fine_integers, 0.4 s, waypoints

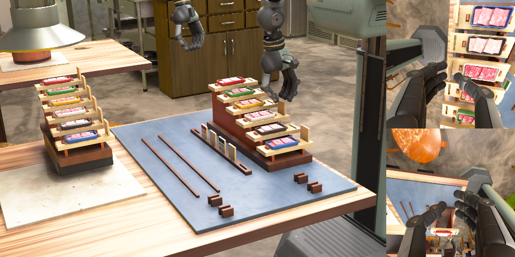R 449 -389 232, -6 25 -97, -97 -23 0, 15, tips 0 -17 145, 23 15 146, 0 15 146, -23 15 147. L 376 97 159, -15 -1 -99, 99 0 -15, 13, tips 0 16 145, 23 -16 147, 0 -14 146, -23 -16 147. Base. Camera 1160 1335 616, -35 -87 -35, -92 39 -5
44936,-38853,23247,-23197,18393,3039,1472,0,-1705,14494,2303,1516,14638,0,1538,14634,-2303,1542,14669,37647,9689,15932,-21528,-21487,1767,1264,0,1594,14511,2303,-1557,14676,0,-1439,14638,-2303,-1556,14668,0,0,0

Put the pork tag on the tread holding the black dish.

44931,-38833,23256,-23196,18391,3035,1508,0,-1708,14523,2303,1537,14594,0,1558,14589,-2303,1529,14673,46173,9519,17512,-21869,-21732,2641,1501,0,1736,14506,2303,-1566,14671,0,-1550,14640,-2303,-1565,14663,-1,0,1
